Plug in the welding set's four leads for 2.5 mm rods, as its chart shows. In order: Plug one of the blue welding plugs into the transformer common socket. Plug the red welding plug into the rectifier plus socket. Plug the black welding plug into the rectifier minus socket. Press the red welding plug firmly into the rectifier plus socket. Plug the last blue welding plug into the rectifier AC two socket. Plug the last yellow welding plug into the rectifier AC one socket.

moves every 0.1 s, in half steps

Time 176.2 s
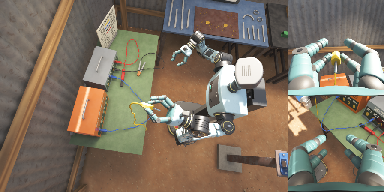C572 R571761401442560446432500573039t519472631i519528631m481528631r481472631e641792446 L514649288407479529530500595032t519524631i519476631m481485630r481515630e569737266

hold
hold
hold
hold
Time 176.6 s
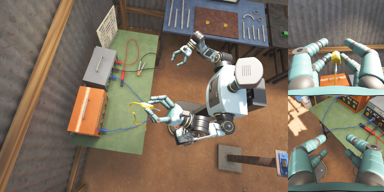C572 R571761401442560446432500573039t519472631i519528631m481528631r481472631e641792446 L514649288407479529530500595032t519524631i519476631m481485630r481515630e569737266

hold
hold
hold
hold
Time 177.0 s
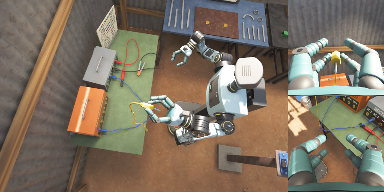C572 R571761401442560446432500573039t519472631i519528631m481528631r481472631e641792446 L514649288407479529530500595032t519524631i519476631m481485630r481515630e569737266

hold
hold
hold
hold
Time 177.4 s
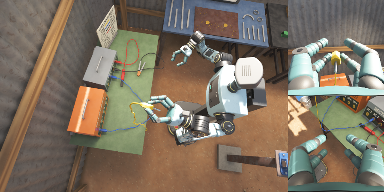C572 R571761401442560446432500573039t519472631i519528631m481528631r481472631e641792446 L514649288407479529530500595032t519524631i519476631m481485630r481515630e569737266

hold
hold
hold
hold
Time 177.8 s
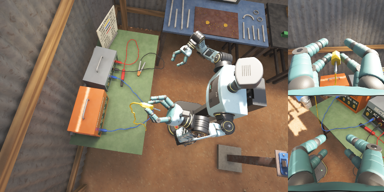C572 R571761401442560446432500573039t519472631i519528631m481528631r481472631e641792446 L514649288407479529530500595032t519524631i519476631m481485630r481515630e569737266

hold
hold
hold
hold
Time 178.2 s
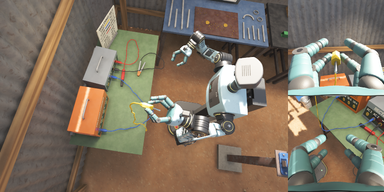C572 R571761401442560446432500573039t519472631i519528631m481528631r481472631e641792446 L514649288407479529530500595032t519524631i519476631m481485630r481515630e569737266

hold
hold
hold
hold
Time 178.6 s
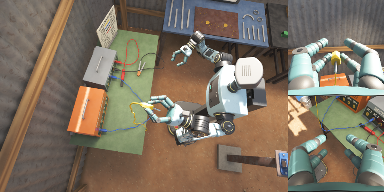C572 R571761401442560446432500573039t519472631i519528631m481528631r481472631e641792446 L514649288407479529530500595032t519524631i519476631m481485630r481515630e569737266

hold
hold
hold
hold
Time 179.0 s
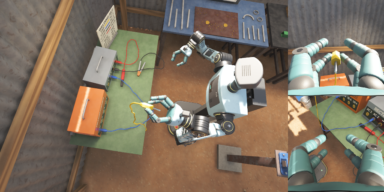C572 R571761401442560446432500573039t519472631i519528631m481528631r481472631e641792446 L514649288407479529530500595032t519524631i519476631m481485630r481515630e569737266

hold
hold
hold
hold
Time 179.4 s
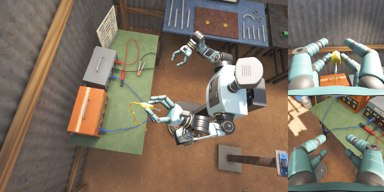C572 R571761401442560446432500573039t519472631i519528631m481528631r481472631e641792446 L514649288407479529530500595032t519524631i519476631m481485630r481515630e569737266

hold
hold
hold
hold
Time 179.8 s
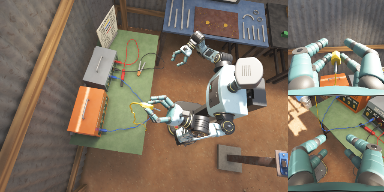C572 R571761401442560446432500573039t519472631i519528631m481528631r481472631e641792446 L514649288407479529530500595032t519524631i519476631m481485630r481515630e569737266

hold
hold
hold
Lm500506498r500494498
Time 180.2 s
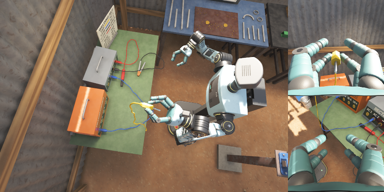C572 R571761401442560446432500573039t519472631i519528631m481528631r481472631e641792446 L514649288407479529530500595032t519524631i519476631m481485630r481515630e569737266

Lm500497500r500503500
Lm500496500r500504500
Lr500504500
Lr500501500
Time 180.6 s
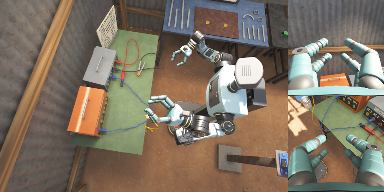C572 R571761401442560446432500573039t519472631i519528631m481528631r481472631e641792446 L514649288407479529530500595032t519524631i519476631m481482630r481519630e569737266

Lm500501501r500499501
Lr500498501
hold
hold
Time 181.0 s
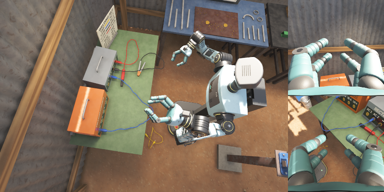C572 R571761401442560446432500573039t519472631i519528631m481528631r481472631e641792446 L514649288407479529530500595032t519524631i519476631m481483631r481517631e569737266

hold
hold
L522486496500502506500
L542472492503504511500e502500491
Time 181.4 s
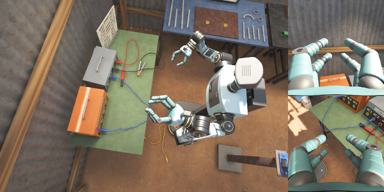C572 R571761401442560446432500573039t519472631i519528631m481528631r481472631e641792446 L515649288407478530530500595032t519524631i519476631m481483631r481517631e569737266

L562456488505508518500e504490490
L573446488507512522500e503490494
L579442499508514524500e501484501
L581440514510514522500
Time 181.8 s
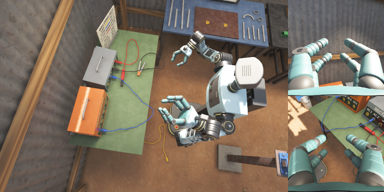C572 R571761401442560446432500573039t519472631i519528631m481528631r481472631e641792445 L528638286413464535537500593032t519524631i519476631m481483631r481517631e569734265

L584440532510512522500
L586440545510512522500
L588440552510514522500
L586440553510514522500
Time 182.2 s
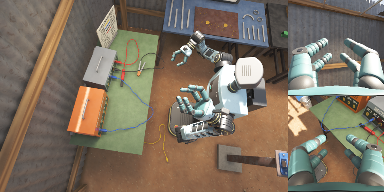C572 R571761401442560446432500573039t519472631i519528631m481528631r481472631e641792445 L542629293421452538543500590032t519524631i519476631m481483631r481517631e569729269

L585442552510514522500
L586442551511514523500
L586440551513514522500
L586440551513514522500
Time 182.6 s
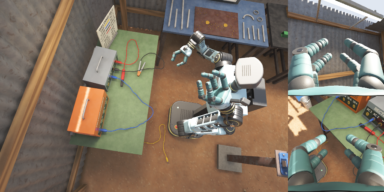C572 R571761401442560446432500573039t519472631i519528631m481528631r481472631e641792445 L559616304433438541552500585032t519524631i519476631m481483631r481517631e570722276

L586442551514514520500
L586442551514514520500
L585442552514514520500
L584440554514514520500e521462540
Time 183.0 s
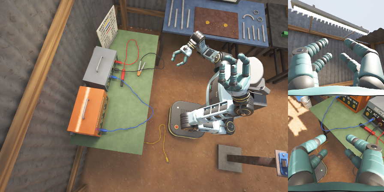C572 R571761401442560446432500573039t519472631i519528631m481528631r481472631e641792445 L574605314445427540559500581032t519524631i519476631m481483631r481517631e573715284

L571440553509514514500
L555438555505514507500
L534438558502514504500
L520440558500512503500
